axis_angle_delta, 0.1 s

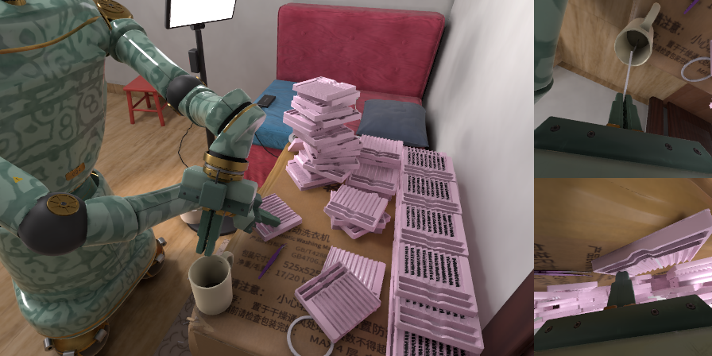R 669 99 29, 66 41 -63, -53 85 0, 0. L 636 -158 205, -8 -50 -86, 98 13 -17, 3. Camera 843 -445 606, -27 75 -61, 94 34 0

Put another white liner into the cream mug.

right position: 0.0 -0.1 -0.5; rotation: -0.34 0.94 -0.08 0.6
left position: -0.5 -0.5 -1.8; rotation: -0.59 0.74 0.32 0.2; gripper: 0.5
